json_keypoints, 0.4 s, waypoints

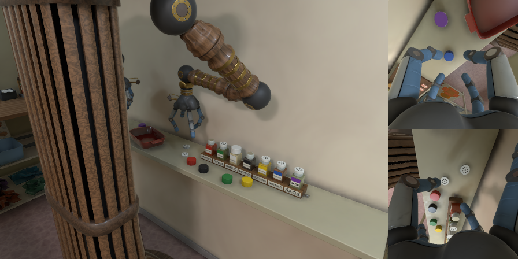R 480 61 1006, 0 -1 -100, 79 -61 1, 74, tips 0 -54 179, 146 0 158, 0 40 172, -146 0 158. L 441 560 1035, 0 0 -100, 0 -100 0, 75, tips 0 47 179, 47 0 179, 0 -47 179, -47 0 179. Base. Camera -485 -783 1531, 71 59 -39, 64 -77 1
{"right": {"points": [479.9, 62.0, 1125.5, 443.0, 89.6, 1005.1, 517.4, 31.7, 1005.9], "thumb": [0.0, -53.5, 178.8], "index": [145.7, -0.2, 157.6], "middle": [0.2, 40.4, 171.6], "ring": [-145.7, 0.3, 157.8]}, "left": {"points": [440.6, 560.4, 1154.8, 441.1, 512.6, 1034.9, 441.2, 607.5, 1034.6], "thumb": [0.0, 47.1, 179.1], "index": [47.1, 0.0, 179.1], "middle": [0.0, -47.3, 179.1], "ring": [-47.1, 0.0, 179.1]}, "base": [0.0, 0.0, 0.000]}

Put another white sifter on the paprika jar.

{"right": {"points": [486.0, 102.1, 1122.3, 455.6, 119.0, 1002.0, 517.9, 84.0, 1002.5], "thumb": [0.0, -34.9, 164.9], "index": [145.7, -0.3, 157.6], "middle": [0.2, 34.0, 162.8], "ring": [-145.8, 0.3, 157.7]}, "left": {"points": [440.5, 560.2, 1154.8, 441.1, 512.5, 1035.0, 441.2, 607.4, 1034.7], "thumb": [0.0, 47.2, 179.1], "index": [47.2, 0.0, 179.0], "middle": [0.0, -47.4, 179.1], "ring": [-47.2, 0.0, 179.0]}, "base": [0.0, -0.1, 0.000]}
